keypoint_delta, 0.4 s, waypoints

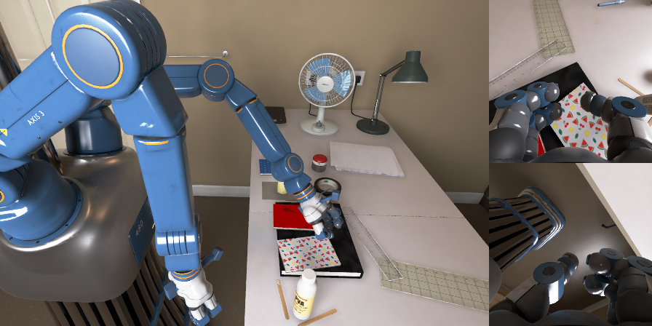R -113 605 354, 0 100 3, 68 2 -74, 7, tips 0 -1 115, 15 28 95, -15 28 95. L 246 622 574, 58 70 -41, -48 -11 -87, 23, tips 0 24 108, 15 -22 109, -15 -22 109. Camera 1477, 0 56 83, 100 0 0

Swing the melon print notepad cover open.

R521519519537498440529486446t500500500i500500501m500500500 L530533491483499482495501485t500500500i500500500m500500500
